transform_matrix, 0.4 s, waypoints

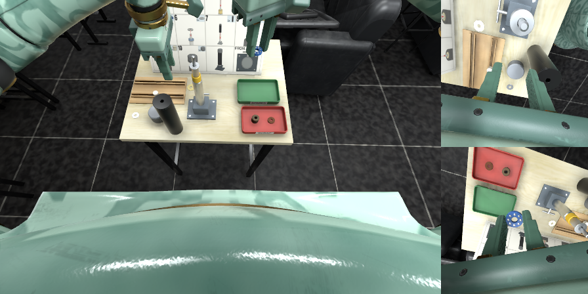R 473 -80 1043, -1 -1 -100, -47 88 0, 24. L 480 130 977, 0 0 -100, -100 2 0, 37. Base. Head 0 69. Camera 133 0 1320, 36 0 -93, 0 -100 0
right matrix: -0.880 -0.474 -0.010 0.473 -0.474 0.880 -0.010 -0.080 0.013 -0.005 -1.000 1.043; gripper: 0.024
left matrix: -0.022 -1.000 0.004 0.480 -1.000 0.022 0.003 0.130 -0.003 -0.004 -1.000 0.977; gripper: 0.037
base: 0.000 0.000 0.000
head: 0.001 1.198

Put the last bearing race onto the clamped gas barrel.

right matrix: -0.880 -0.474 -0.007 0.482 -0.474 0.880 -0.008 0.034 0.010 -0.004 -1.000 1.034; gripper: 0.019
left matrix: -0.013 -1.000 0.002 0.472 -1.000 0.013 0.011 0.215 -0.011 -0.002 -1.000 0.890
